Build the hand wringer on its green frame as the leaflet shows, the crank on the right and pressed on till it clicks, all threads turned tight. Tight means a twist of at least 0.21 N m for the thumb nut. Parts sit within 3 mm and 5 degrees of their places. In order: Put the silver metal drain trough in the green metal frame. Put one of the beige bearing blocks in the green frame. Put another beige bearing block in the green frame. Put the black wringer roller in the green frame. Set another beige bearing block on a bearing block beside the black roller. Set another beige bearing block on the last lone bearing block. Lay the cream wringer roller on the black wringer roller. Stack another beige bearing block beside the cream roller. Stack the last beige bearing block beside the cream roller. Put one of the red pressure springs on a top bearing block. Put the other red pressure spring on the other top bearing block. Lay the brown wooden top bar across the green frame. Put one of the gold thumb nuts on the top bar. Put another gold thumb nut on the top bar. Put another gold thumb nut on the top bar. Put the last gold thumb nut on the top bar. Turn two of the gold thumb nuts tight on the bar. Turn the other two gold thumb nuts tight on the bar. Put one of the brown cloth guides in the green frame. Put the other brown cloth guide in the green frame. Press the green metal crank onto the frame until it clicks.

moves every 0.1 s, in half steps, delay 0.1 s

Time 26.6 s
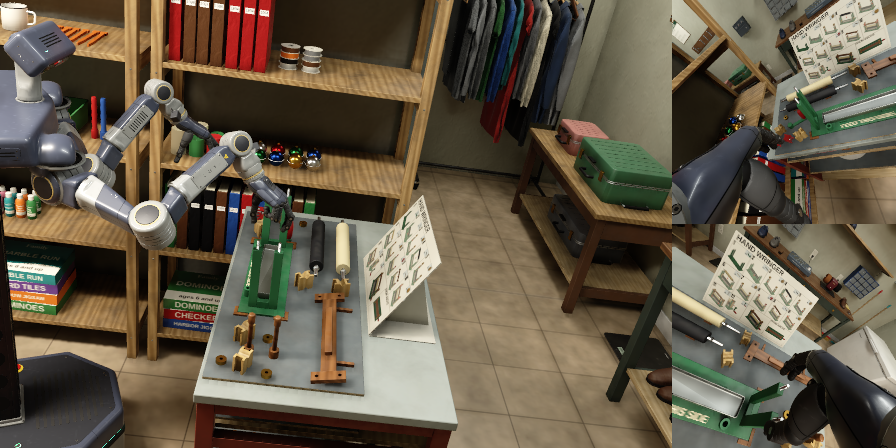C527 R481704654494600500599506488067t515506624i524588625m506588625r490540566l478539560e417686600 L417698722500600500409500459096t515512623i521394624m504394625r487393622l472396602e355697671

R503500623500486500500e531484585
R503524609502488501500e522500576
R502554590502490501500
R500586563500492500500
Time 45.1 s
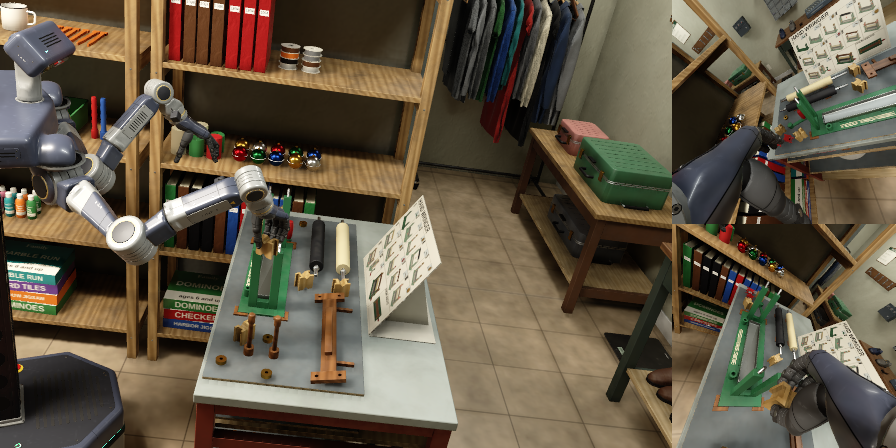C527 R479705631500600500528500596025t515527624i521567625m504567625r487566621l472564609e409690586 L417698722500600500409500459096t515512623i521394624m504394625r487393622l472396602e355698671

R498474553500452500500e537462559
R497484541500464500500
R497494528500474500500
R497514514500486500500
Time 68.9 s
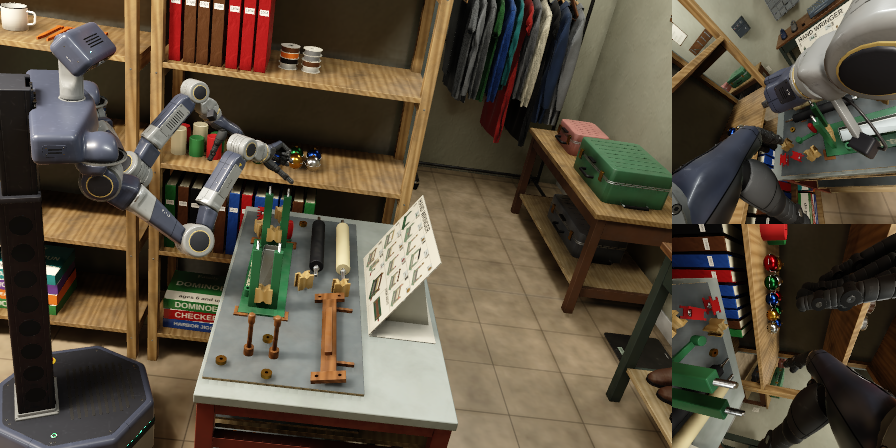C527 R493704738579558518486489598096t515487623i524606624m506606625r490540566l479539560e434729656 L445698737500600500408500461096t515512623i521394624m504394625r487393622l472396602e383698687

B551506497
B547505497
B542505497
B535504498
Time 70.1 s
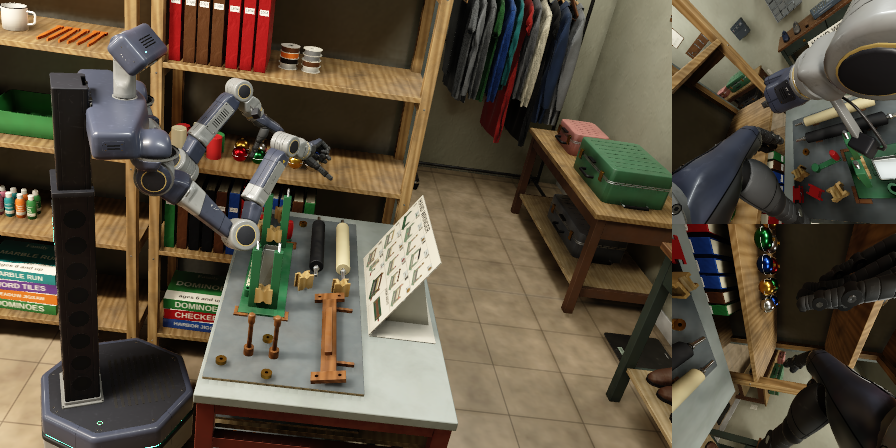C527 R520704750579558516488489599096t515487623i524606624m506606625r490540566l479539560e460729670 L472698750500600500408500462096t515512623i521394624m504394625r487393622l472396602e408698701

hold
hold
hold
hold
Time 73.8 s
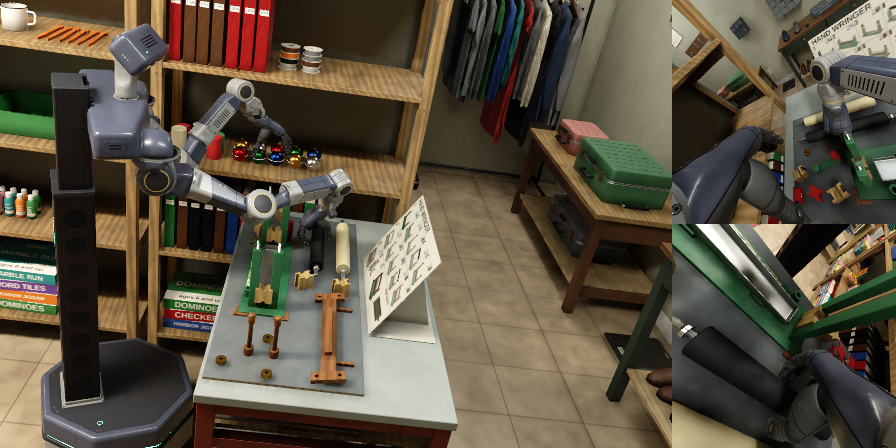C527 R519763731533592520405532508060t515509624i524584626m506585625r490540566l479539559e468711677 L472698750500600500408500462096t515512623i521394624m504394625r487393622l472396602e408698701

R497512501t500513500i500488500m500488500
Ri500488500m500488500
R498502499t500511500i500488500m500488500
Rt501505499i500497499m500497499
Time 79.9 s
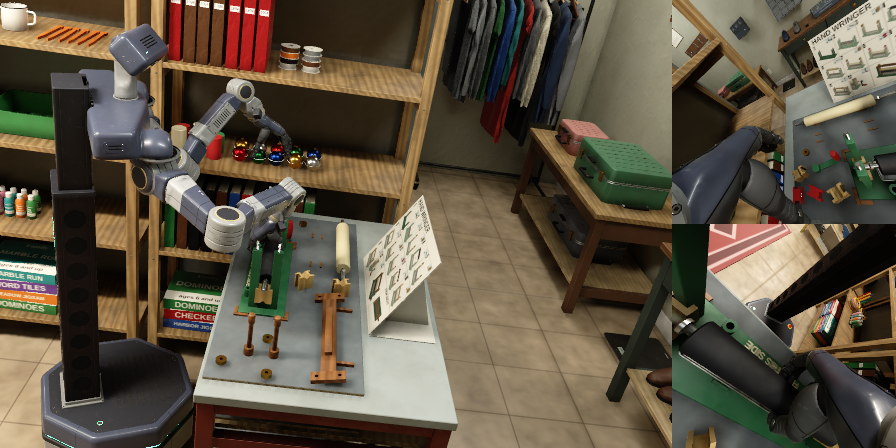C527 R482751683532592520405532506051t515514624i524580626m507581625r490542557l478541551e455692609 L472698750500600500408500462096t515512623i521394624m504394625r487393622l472396602e408697701

Rt500495501m499503500r500498507l501498505
Rm499499500l500500503
R496496498t500502500r500500504l500501503
R491480496r500500502l500500502
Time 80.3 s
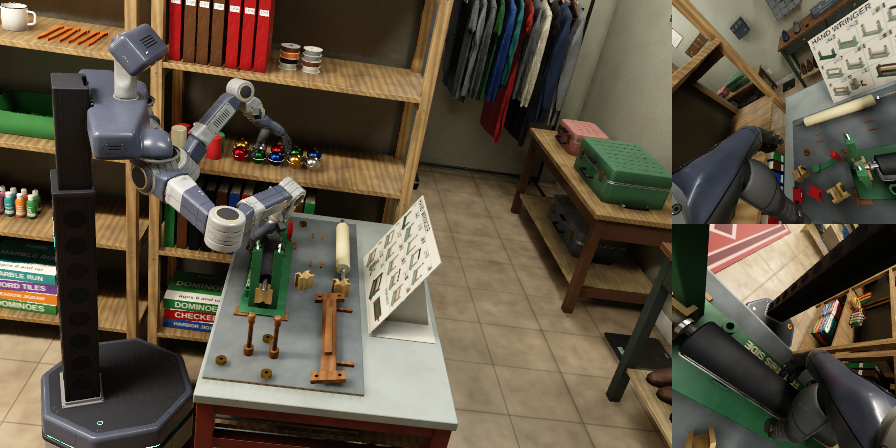C527 R482751683532592520405532506060t515509625i524583626m506584625r490541563l478541556e455692609 L472698750500600500408500462096t515512623i521394624m504394625r487393622l472396602e408697701

R486460493r500500502e494474490
R480442490
R477430488500504500500r500500501l500500501
R483418494500518500500
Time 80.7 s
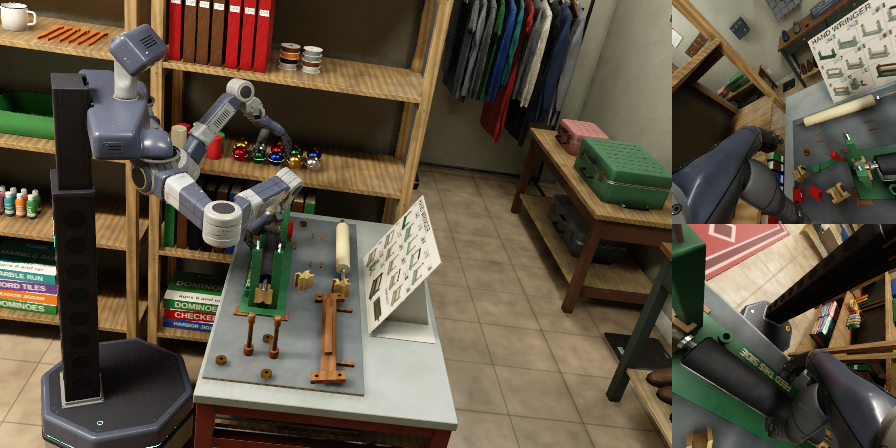C527 R478739681533592520406532508058t515510624i524583626m506584625r490541565l478540558e452686606 L472698750500600500408500462096t515512623i521394624m504394625r487393622l472396602e408697701

R489406499500530500500e487450489
R494394504500540500500l501499501e487436494
R496388504500544500500
R497398505500542500500e496466503
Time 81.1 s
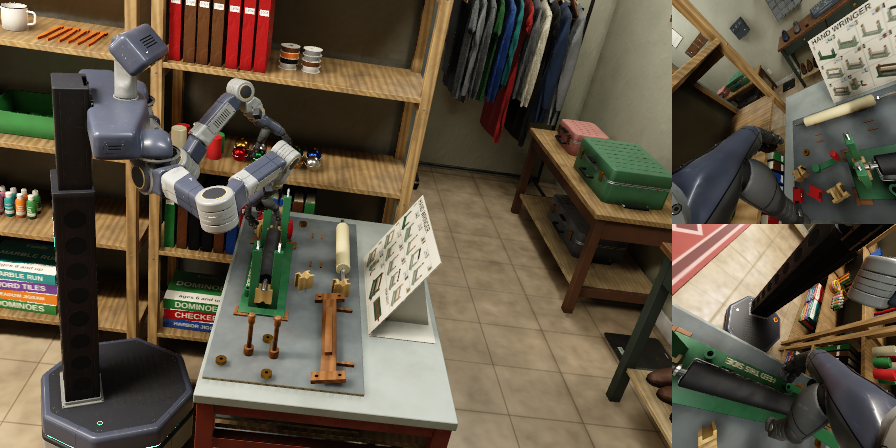C527 R477716680537592510412532534058t515510624i524583626m506584625r490541566l479539559e449674604 L472698750500600500408500462096t515512623i521394624m504394625r487393622l472396602e408697701

R498414504500536500500e507492508
R499436502500526500500e513504511
R499458502500518500500
R498478504
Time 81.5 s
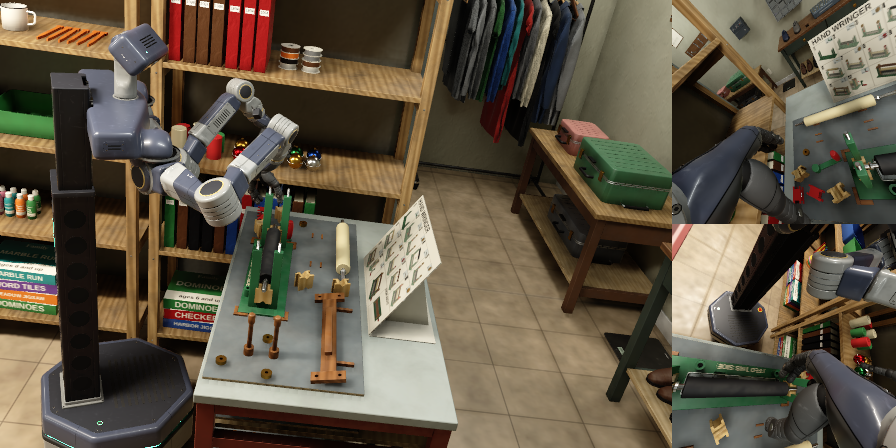C527 R477702680538592502421532552058t515510624i524583626m506584625r490541566l479539559e450672606 L472698750500600500408500462096t515512623i521394624m504394625r487393622l472396602e408697701

R496492503500502500500
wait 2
Ri499500500
Rt500497500i499503500m500501500r500499501
Rt500491501i499511501m500507501r500497512l500499504
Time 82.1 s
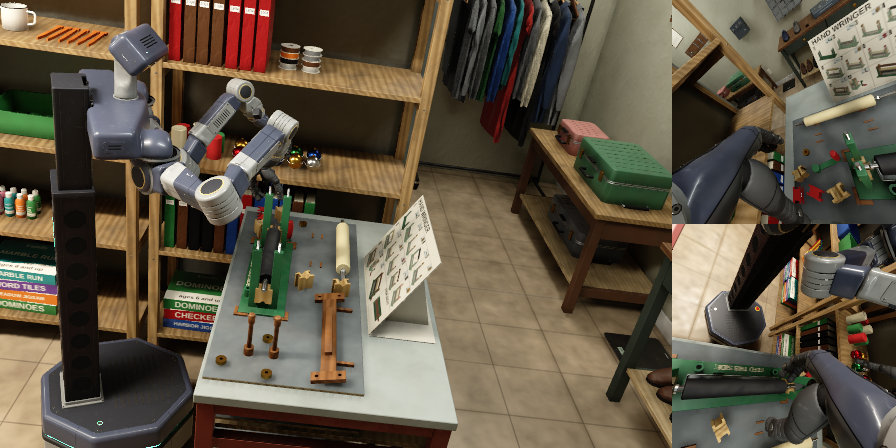C527 R477701680538592501421532552061t515509624i523585626m506584625r490540566l479539559e451672606 L472698750500600500408500462096t515512623i521394624m504394625r487393622l472396602e408697701

Rt500483500i498518500m499515501r498508538l501501526
Rt500481499i498517499m498519500r497540554l497523546
Ri498511498m498515499r496565541l491557540
Rr498550518l491562516
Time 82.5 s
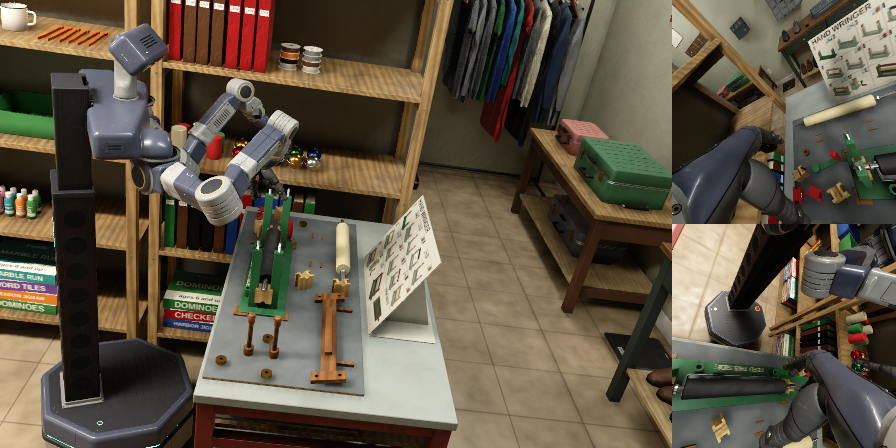C527 R477701680538592501421532552096t515490624i521604625m504603626r487574622l475561607e451672606 L472698750500600500408500462096t515512623i521394624m504394625r487393622l472396602e408697701

Rt500498499r501526501l497538498
Rr501513498l501514495
hold
R497496501l501503498 L497496501
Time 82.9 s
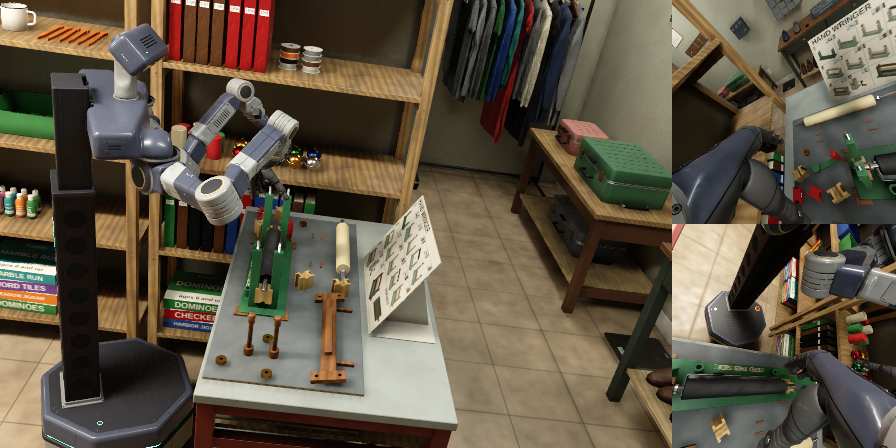C527 R477701680538592501421532552096t515488623i521606624m504606626r487606622l472601604e451672606 L472698750500600500408500462096t515512623i521394624m504394625r487393622l472396602e408697701

R497486501l500503498e502490501 L497486501e503490504
R497472501e502474501 L496472503e501474503
R497460501e500460500 L496460503e500462500
R495452502e501456503 L496452500e502454501
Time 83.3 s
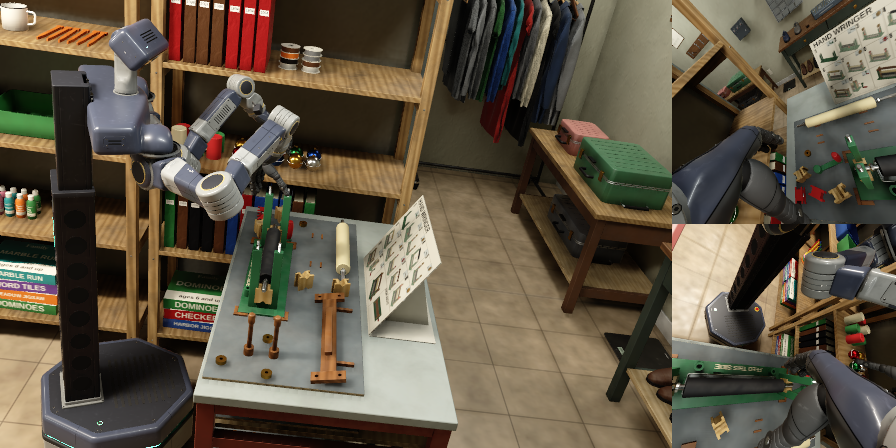C527 R477695680538592501421532552096t515488623i521606624m504606626r487607622l472604602e451666606 L472692750500600500408500462096t515512623i521394624m504394625r487393622l472396602e409692701

R496446503e503456504 L496446500e504450502
R497452501e503458504 L497452501e504454502
R497458501e502462501 L499458502e502460501
R497460501e500462500 L497460501e502462501
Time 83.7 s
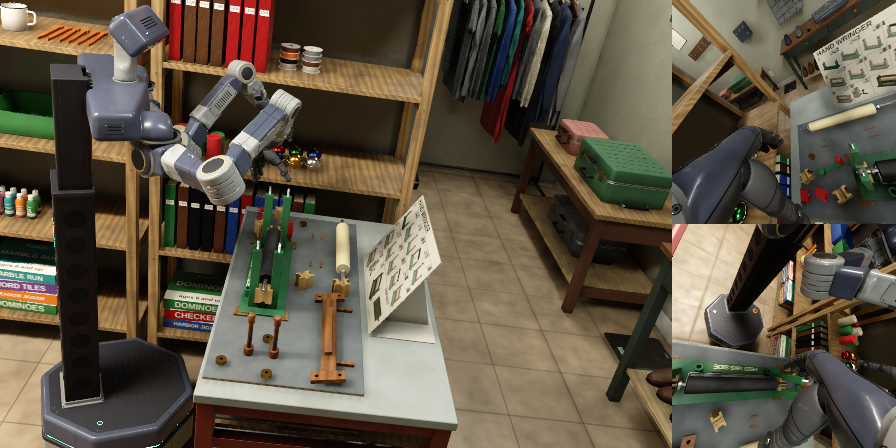C527 R477685680538592501421532552096t515488623i521606624m504606626r487607622l472604602e451657606 L472682750500600500408500462096t515512623i521394624m504394625r487393622l472396602e409682701

R497464501e500464500 L497464501e500466500
R497464501e502466501 L497464501e500466500
R497460501e502464501 L497460501e502462501
R497462501e502464501 L496462503e500464500
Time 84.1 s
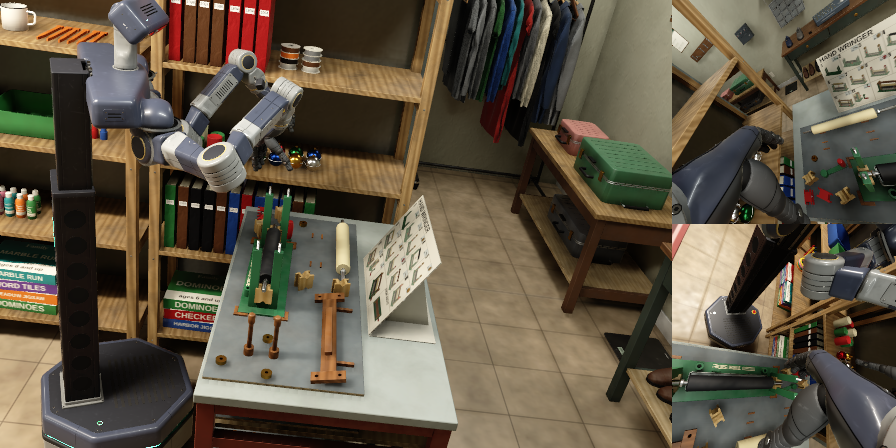C527 R477676680538592501421532552096t515488623i521606624m504606626r487607622l472604602e451648606 L472673750500600500408500462096t515512623i521394624m504394625r487393622l472396602e409673701

R497462501e500462500 L496462503e500462500
R496462503e500462500 L496462500e500464500
R495468502e500466500 L496468500e498468499
R496478500e501474498 L497480501e496476498
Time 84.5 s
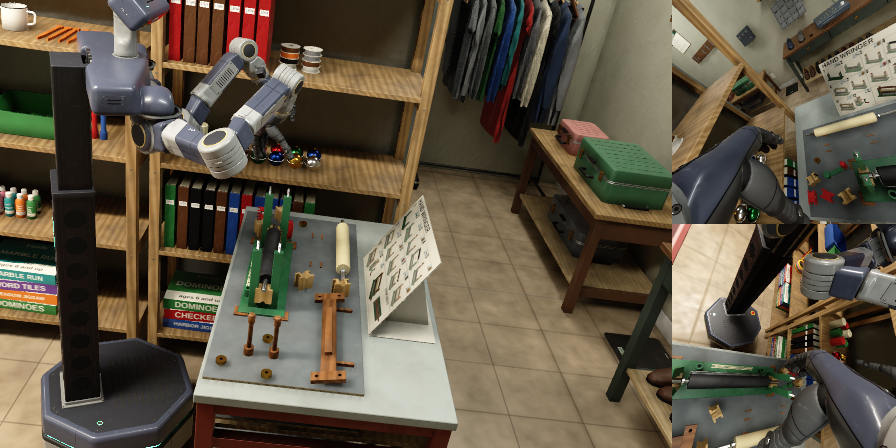C527 R477668680538592501421532552096t515488623i521606624m504606626r487607622l472604602e451640606 L472665750500600500408500462096t515512623i521394624m504394625r487393622l472396602e409665701

hold
hold
hold
L496496503
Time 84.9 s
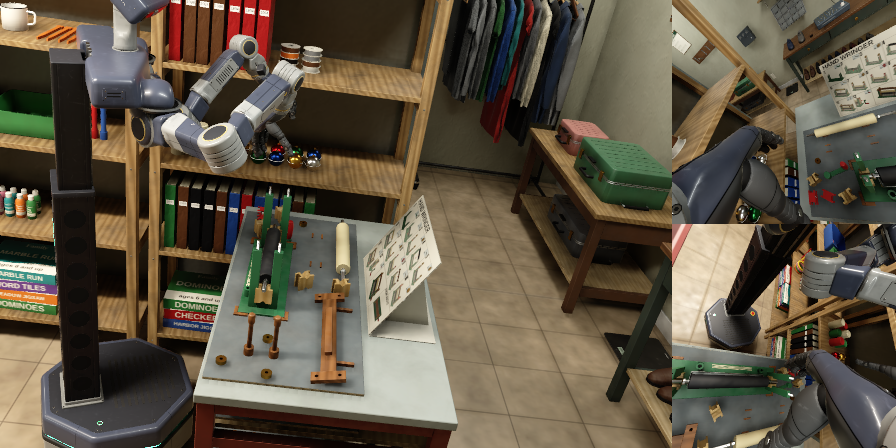C527 R477668680538592501421532552096t515488623i521606624m504606626r487607622l472604602e451639606 L472665750500600500408500462096t515512623i521394624m504394625r487393622l472396602e408664701

R496498503
hold
R499504502t500512502i500490502m500495500r500494500l500496502
R507522499500504504500t500518502i500484502m500489500r500488500l500492505
R515546496499508506500t500516501i500485501m500489500r500489500
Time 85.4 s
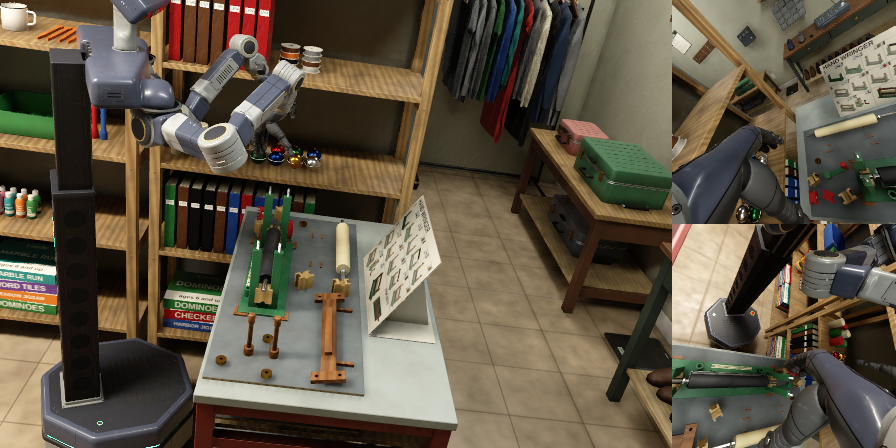C527 R478669680538593501421532553093t515494624i521600625m504603625r487603622l472602603e451640606 L472664750500600500408500462096t515512623i521394624m504394625r487393622l472396602e408664701

R525570495500512509500t500512500i500490500m500489500r500489500l500491504e504540497
R532588494501516512500t500511500i500491500m500488500r500489500e502544496
R538602490502518514500t500507500i500490500m500488500r500489500l500492502e504554500
R540610491502518514500t500506500i500491500m500488500r500488500l500490501e504564504
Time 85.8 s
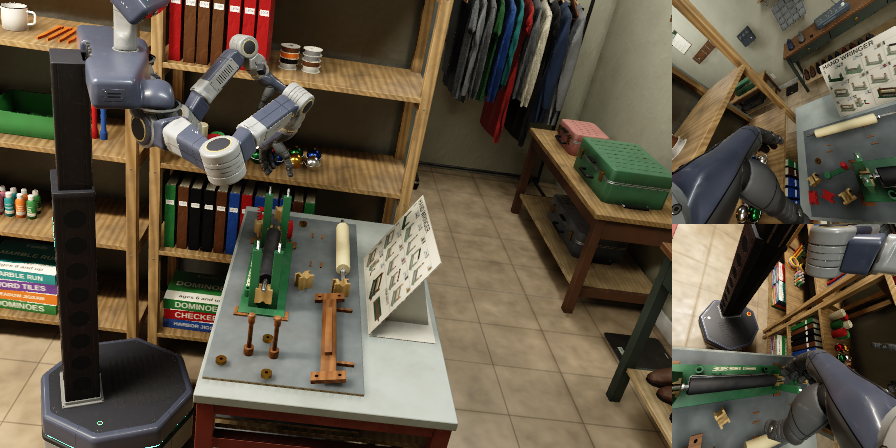C527 R484686679530595498425525561060t515511625i521584626m504588626r487588622l472592608e452650605 L472664750500600500408500462096t515512623i521394624m504394625r487393622l472396602e408664701

R542614492502518514500i500496500m500495500r500495500e506564510
R543614490504520515500t500503500i500497500m500495500r500495500l500493500e508558515
R541614489504520515500t500503500m500497500r500497500l500496500e510560521
R541612489504518515500t500504499i500495499e510558525
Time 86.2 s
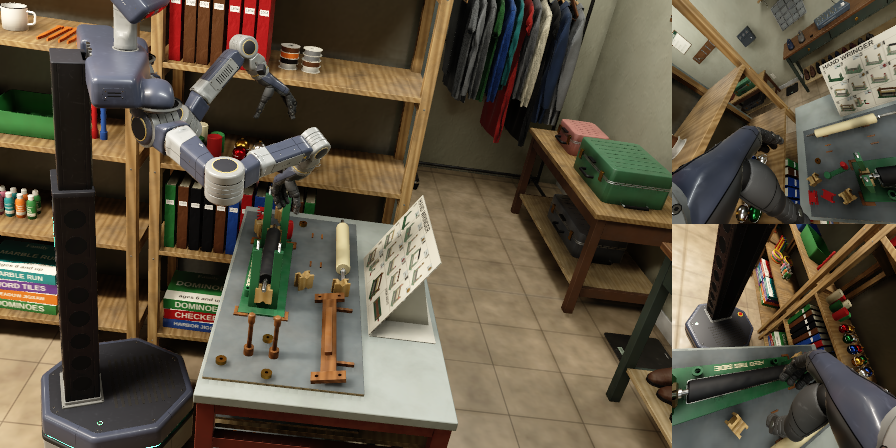C527 R494713676516599496432514572048t515515624i521578626m504579626r487579622l472581609e453664608 L472664750500600500408500462096t515512623i521394624m504394625r487393622l472396602e408664701

R543612490504518513500t500499500i500499500e512556533
R541608489505518512500t500501500r500499500e513550536
R534596490504516511500t500499500i500502500
R528578494503514508500t500501500
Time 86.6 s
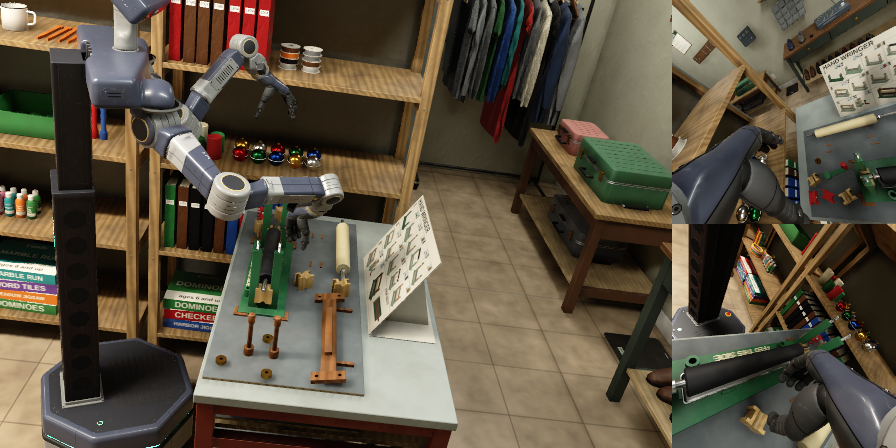C527 R503738673504600498442504581045t515517624i521576626m504577626r487577622l472580609e456676616 L472664750500600500408500462096t515512623i521394624m504394625r487393622l472396602e408664701

R520554496502510505500
R511532496503506504500
R503512499
hold
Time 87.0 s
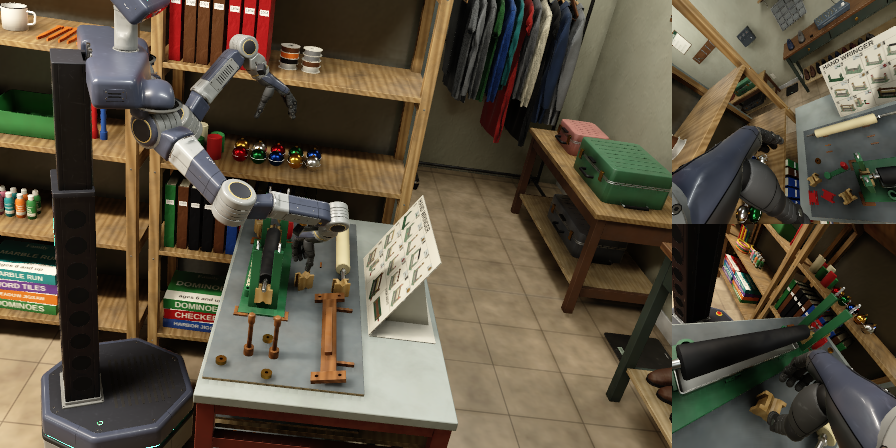C527 R507749672499600500447499585044t515518624i521577625m504577626r487577622l472580609e458680621 L472664750500600500408500462096t515512623i521394624m504394625r487393622l472396602e408664701

R497498501
R497498501
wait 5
R497496501
hold
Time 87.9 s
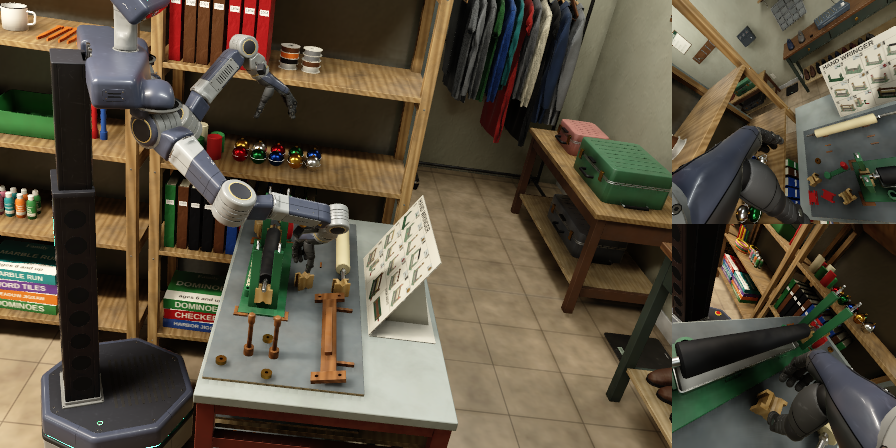C527 R507749673500600500447500585044t515518624i521577625m504577626r487577622l472580609e458680621 L472664750500600500408500462096t515512623i521394624m504394625r487393622l472396602e408664701

hold
R497514501
R497530501
R497540501500502500500
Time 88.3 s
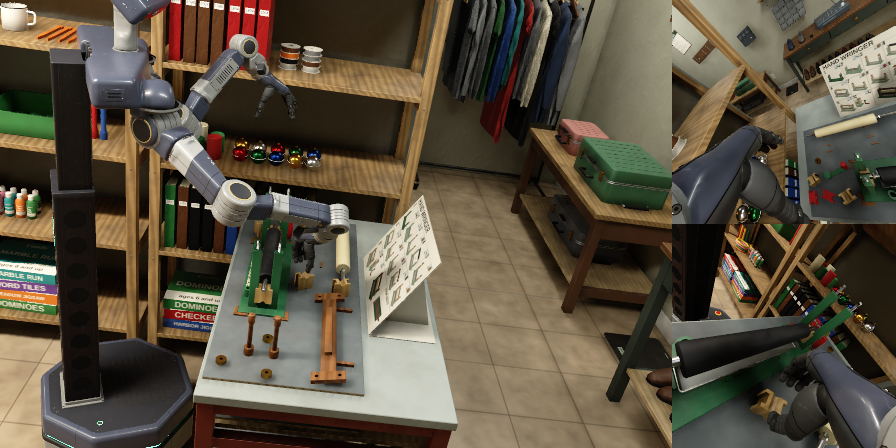C527 R507752672500600500447500585044t515518624i521577625m504577626r487577622l472580609e458682623 L472664750500600500408500462096t515512623i521394624m504394625r487393622l472396602e408664701

R498544499e504512518
R497536501
R497526501t500504500i500496500m500495500r500495500l500494500
R497514501t500511500i500489500m500489500r500489500l500488500
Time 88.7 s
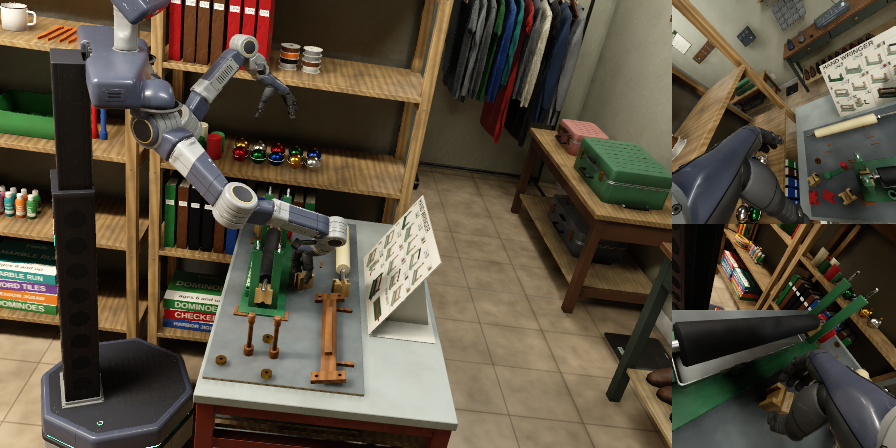C527 R508761672500600500448500585043t515518624i521576625m504576626r487576622l472578609e458684626 L472664750500600500408500462096t515512623i521394624m504394625r487393622l472396602e408664701

Rt500505500i500497500m500498500r500494500l500494500
Rt500501500i500498500m500497500r500497500l501497500
Rt500503500i500496500m500496500r500497500l501498500
hold
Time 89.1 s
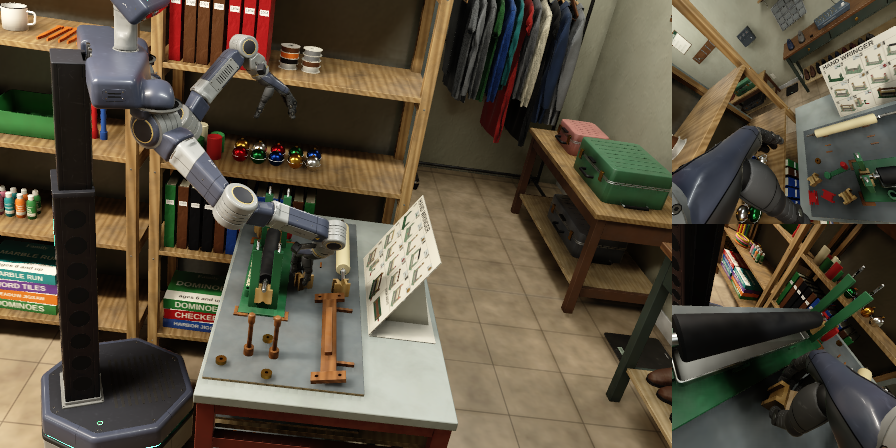C527 R508762672500600500448500585032t515524624i521571626m504570626r487569622l472571609e458685626 L472664750500600500408500462096t515512623i521394624m504394625r487393622l472396602e408664701

hold
Rt500506499i500497499m500499499r500495500l500495500
Rt501514496i500494498m500497498
Rt501517495i500493497m500496498r500497499l500497500
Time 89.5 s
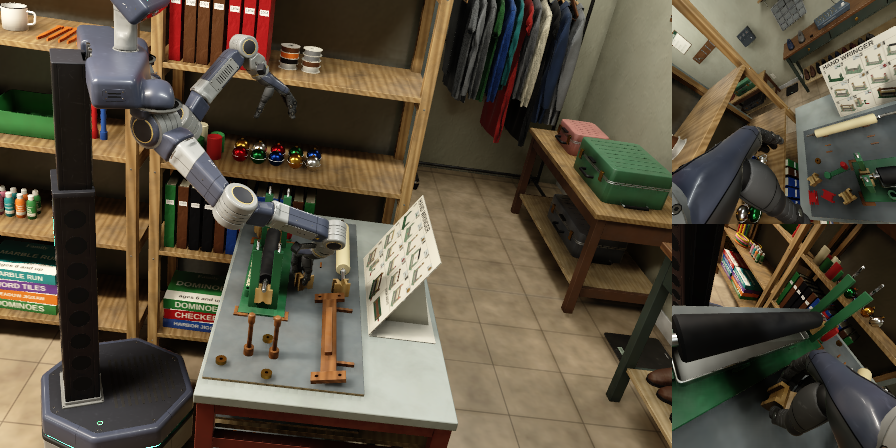C527 R508762672500600500448500585027t516526624i521567625m504567625r487565623l473565609e458685626 L472664750500600500408500462096t515512623i521394624m504394625r487393622l472396602e408664701

R497494501i500492498r500496499
R497476501t500517495i500490497r501495498
R497454501t500517495m500495498r501496499
R497438501
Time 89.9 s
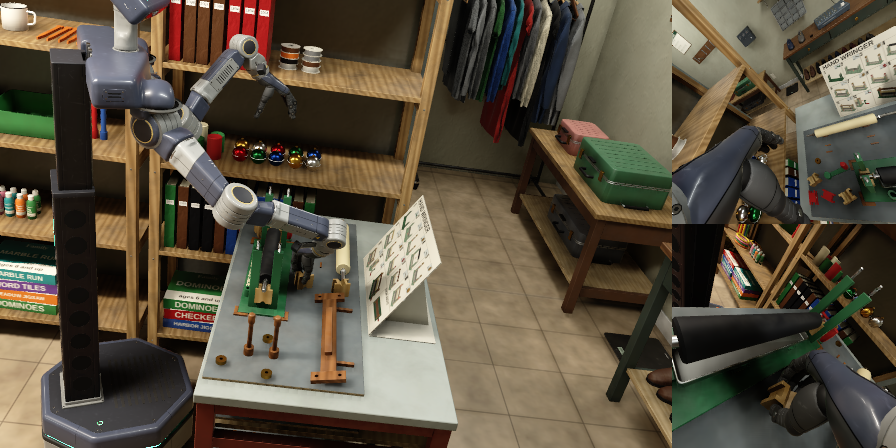C527 R508758672500600500448500585025t516527624i521567625m504567625r487565622l473565609e458683624 L472664750500600500408500462096t515512623i521394624m504394625r487393622l472396602e408664701

R495428502
R495420506m500496499e502464479
R491418513500504500500t499518495e502462479
R479426537500512500500e496474478
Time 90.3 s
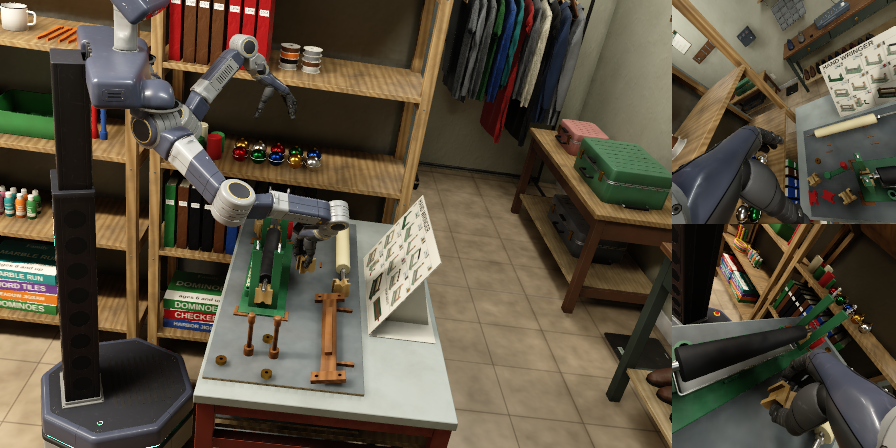C527 R507742673500600500448500586025t516527624i521567625m504566625r488565622l473565609e457676618 L472664750500600500408500462096t515512623i521394624m504394625r487393622l472396602e408664701

R466436563500518500500e492484480
R454436582500522500500e496488487
R450434596500526500500e499486493
R449434597500530500500e508480502
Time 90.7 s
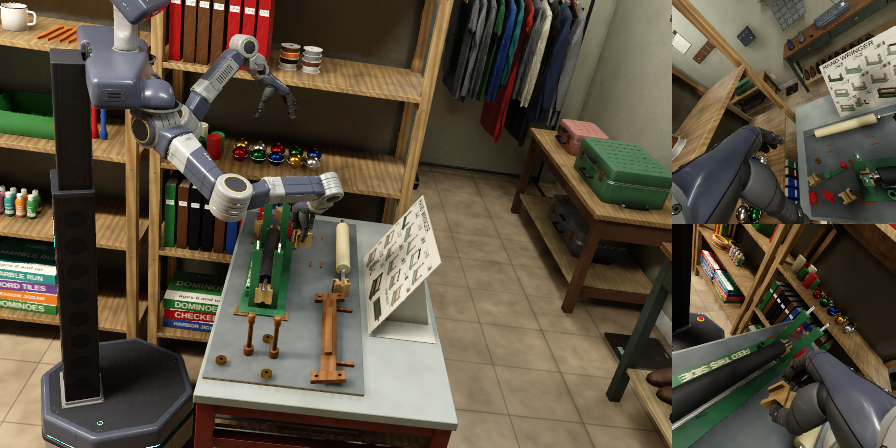C527 R500727688501600500461501592025t516527624i521567625m504566625r488565622l473565609e456672615 L472664750500600500408500462096t515512623i521394624m504394625r487393622l472396602e408664701

R448434599502530501500e514474507
R448434599502528501500e521470515
R450436596500528500500e530462529
R452442588502526501500e529458530
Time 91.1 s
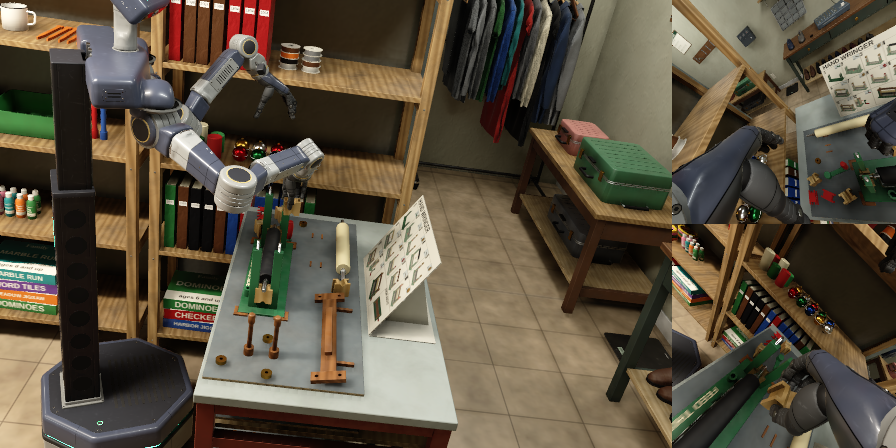C527 R489713710501600499483501598025t516527624i521567625m504566625r488565622l473565609e461664618 L472664750500600500408500462096t515512623i521394624m504394625r487393622l472396602e408664701

R457450577502524501500e528460534
R468464560502518501500e522470531
R477482542502512501500e516482526
R487510522500508500500e508500515
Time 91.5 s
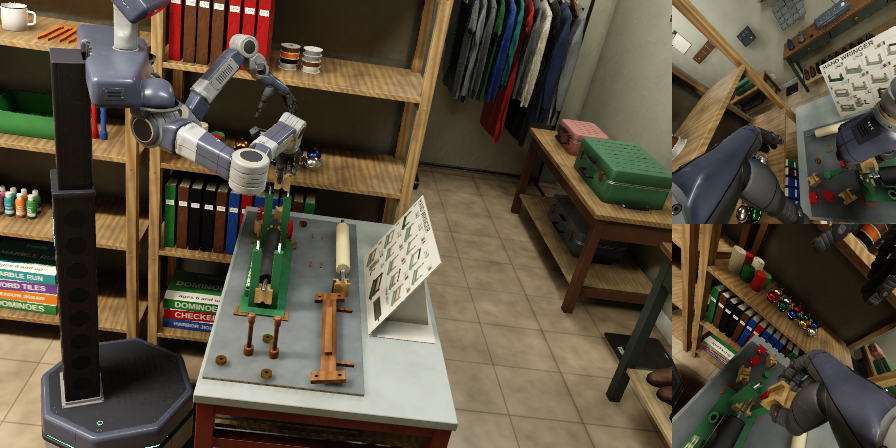C527 R480703726500600500499500600025t516527624i521567625m504566625r488565622l473565609e466657625 L472664750500600500408500462096t515512623i521394624m504394625r487393622l472396602e408664701

R494530508e502514505
R495536502e499518502
R497532501
R497518501t498518495m501496499r500495498
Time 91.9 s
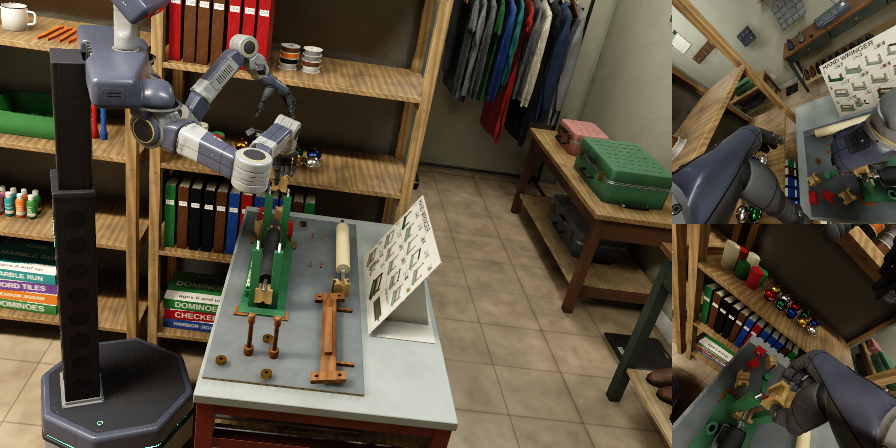C527 R480711727500600500501500600025t516527624i521567625m504566625r488565622l473565609e466660626 L472664750500600500408500462096t515512623i521394624m504394625r487393622l472396602e408664701

hold
hold
hold
hold
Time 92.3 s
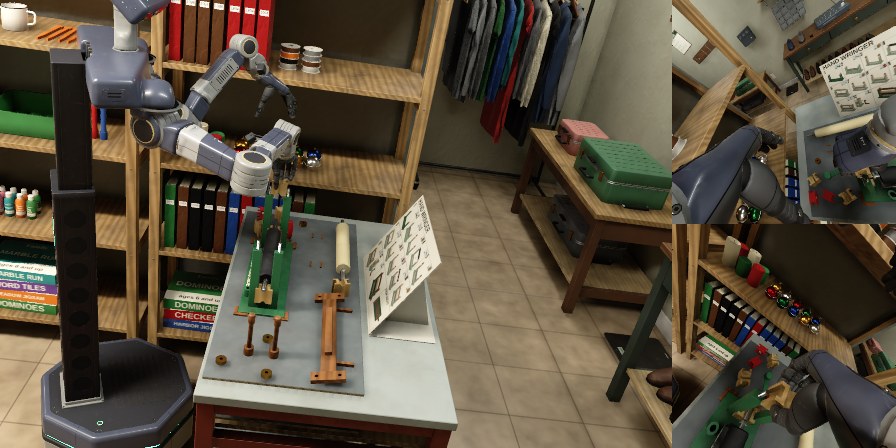C527 R480711727500600500501500600025t515527624i521567625m505566625r487565622l473565609e466661626 L472664750500600500408500462096t515512623i521394624m504394625r487393622l472396602e408664701

hold
Rt498517495i499491498r501496499
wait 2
R497500501
R497500501500498500500
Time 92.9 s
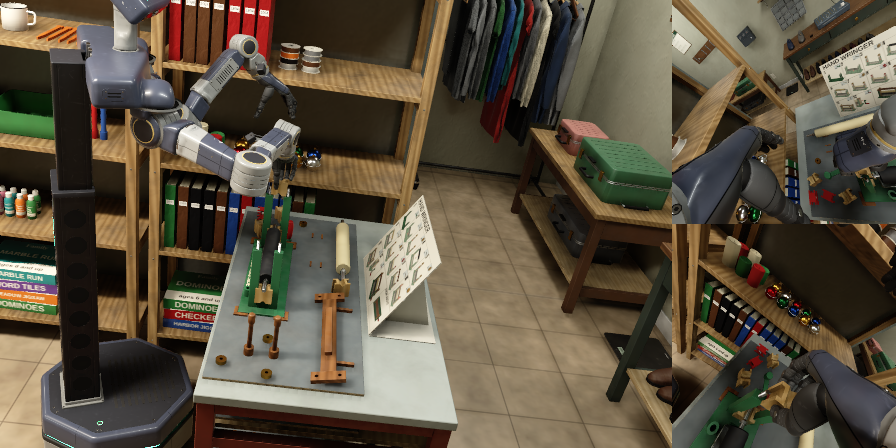C527 R480711727500600500501500600025t515527624i521567625m505567625r488565622l473565609e466661626 L472664750500600500408500462096t515512623i521394624m504394625r487393622l472396602e408664701

R496500503498496499500t499515496i500492498m500497499
R496500503499496497500
R497502501499496497500
R496502500498494499500
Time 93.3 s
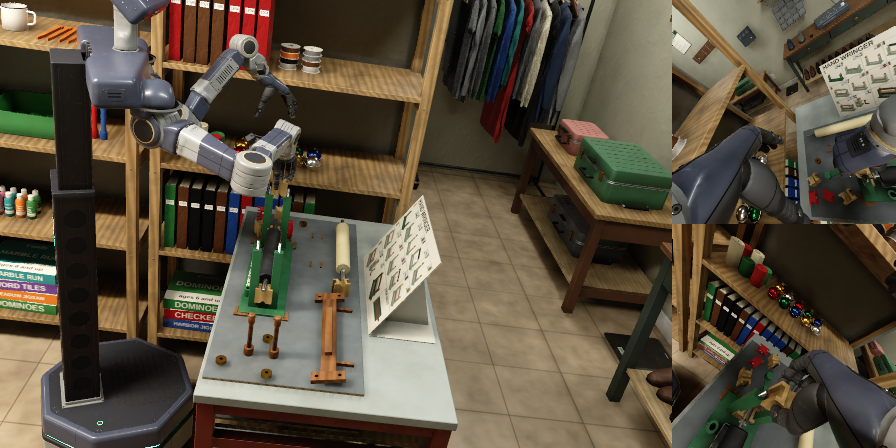C527 R480712727501600499498501600025t515527624i521567625m504567625r488565622l473565609e466661626 L472664750500600500408500462096t515512623i521394624m504394625r487393622l472396602e408664701

hold
R496500503501496498500
R496504503501496498500
R497506501
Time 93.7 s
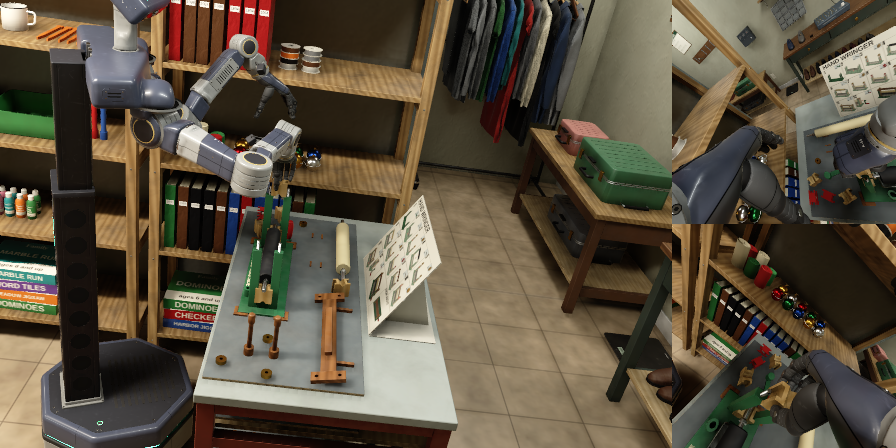C527 R480713727502600499494501600025t515527624i521567625m504567625r488565622l473565609e466662626 L472664750500600500408500462096t515512623i521394624m504394625r487393622l472396602e408664701

R497508501
R497508501
R497506501
hold
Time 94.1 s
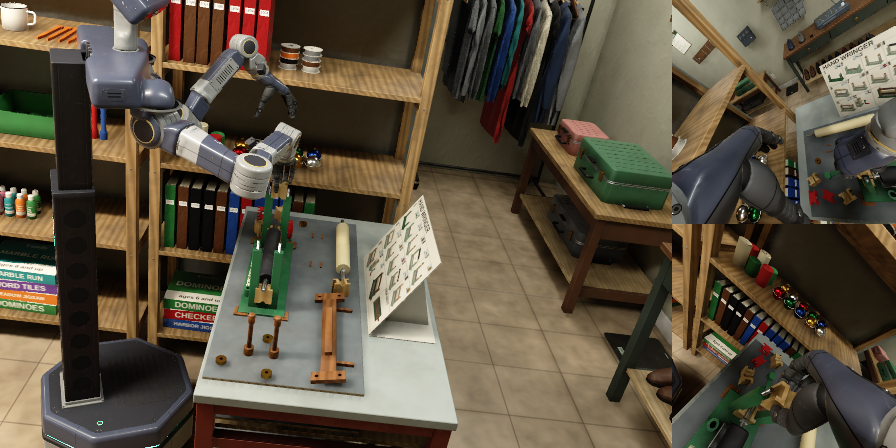C527 R480715727502600499494501600025t515527624i521567625m504567625r488565622l473565609e466663626 L472664750500600500408500462096t515512623i521394624m504394625r487393622l472396602e408664701

hold
hold
R496518500498498499500
R496534500498498495500
R495532502500500487500e498504499
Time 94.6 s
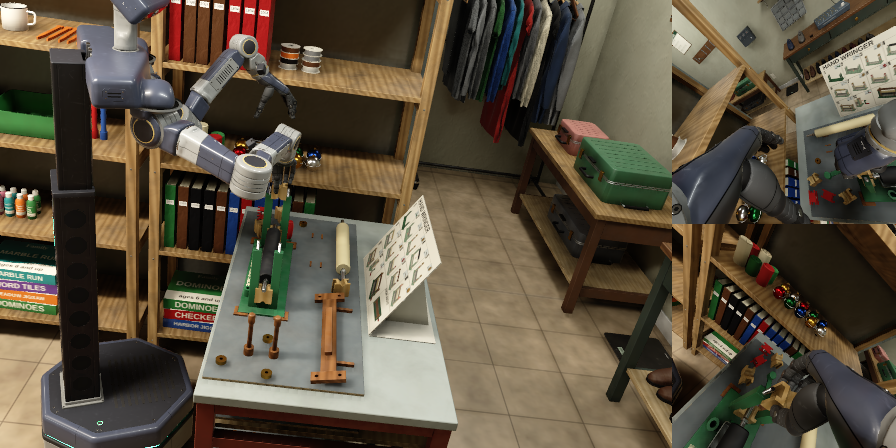C527 R480718727502600498493502600025t515527624i521567625m504567625r488565622l473565609e466665627 L472664750500600500408500462096t515512623i521394624m504394625r487393622l472396602e408664701

R493524501500500478500e497494492
R492520498502498470500e496496491
R492520498504498462500
R491522500503500459500
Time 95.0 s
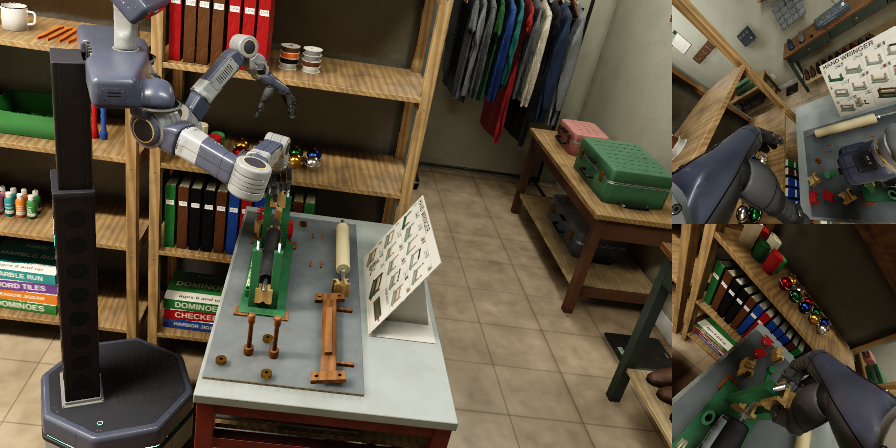C527 R479723727521598499493502600025t515527624i521567625m504567625r488565622l473565609e465664624 L472664750500600500408500462096t515512623i521394624m504394625r487393622l472396602e408664701

R491524500503500459500
R491524500502498456500
R493524501502498456500
R493524501504500457500
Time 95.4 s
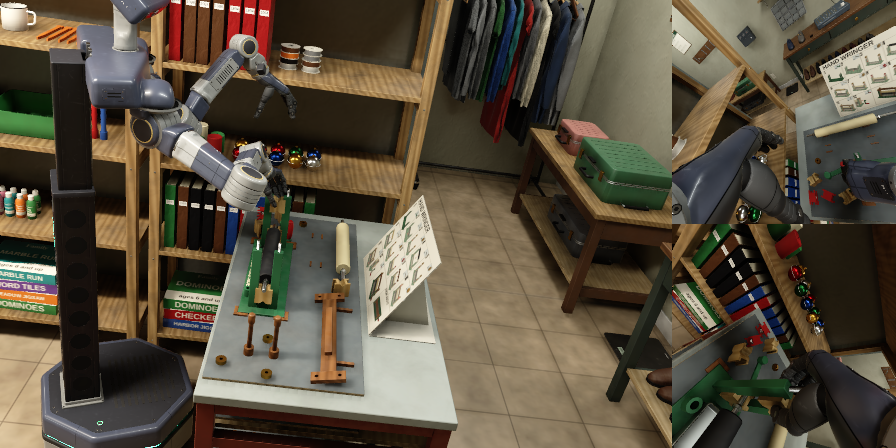C527 R479728727551586502493502600025t515527624i521567625m504567625r488565622l473565609e461676623 L472664750500600500408500462096t515512623i521394624m504394625r487393622l472396602e408664701

R494524499504500457500
R496522500503498459500
R496522500501500462500
R497524501502500470500
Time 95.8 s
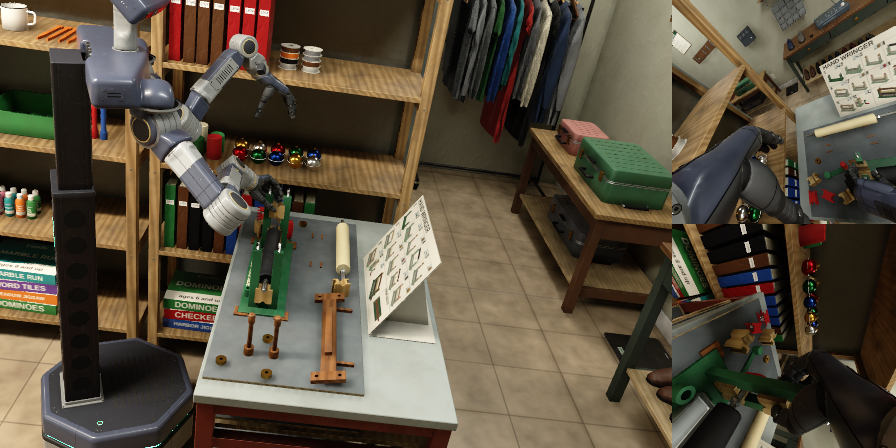C527 R479733727575566504493501600025t514527624i521567625m504567626r488562621l473565609e450693622 L472664750500600500408500462096t515512623i521394624m504394625r487393622l472396602e408664701

R497526501500500478500t502514496i500492498
R497532501499500488500
R500538500
R500532500
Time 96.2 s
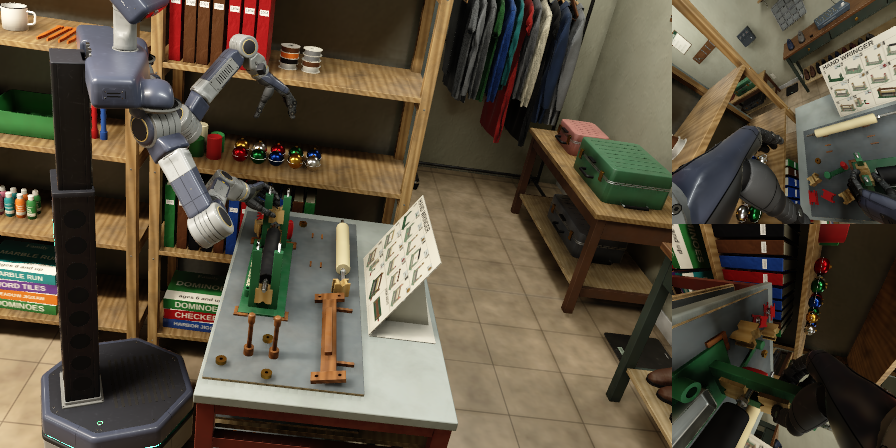C527 R478740727583556504493502600025t514527624i521568625m505568626r488561621l473565609e443700622 L472664750500600500408500462096t515512623i521394624m504394625r487393622l472396602e408664701

R499520502t502511498i499493499m500496499
R497510501t500504499i500498499m500499499
Rt500499500i500501500m500501500r500501500l500501500
Rt500498500i500502500m500503500r500503500l500503500
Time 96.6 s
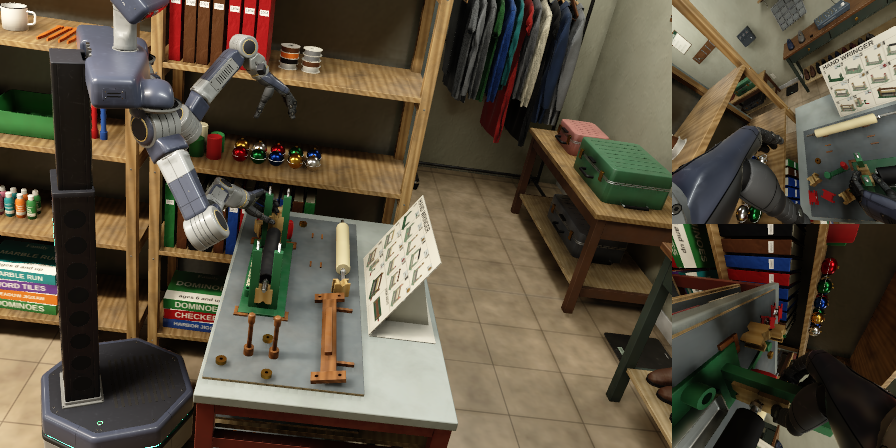C527 R478744727583556504493502600027t514527624i521568625m504568626r488561621l473565609e442701622 L472664750500600500408500462096t515512623i521394624m504394625r487393622l472396602e408664701

Rt500497500i500503500m500504500r500504500l500504500
R499500502t500496500i500504500m500505500r500505500l500505500
Rt500493500i500505500m500505500r500512500l500510500
R497498501t501495500l500509500
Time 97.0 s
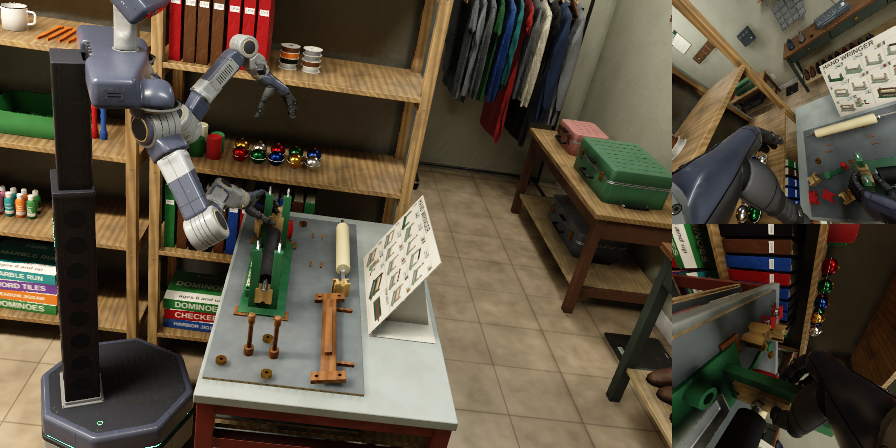C527 R479744727583556504493502600035t514523624i521572625m504573626r488566621l473570609e442701622 L472664750500600500408500462096t515512623i521394624m504394625r487393622l472396602e408664701

hold
hold
R496496500r499501501l500501500 L497496501
R480488499 L497478501
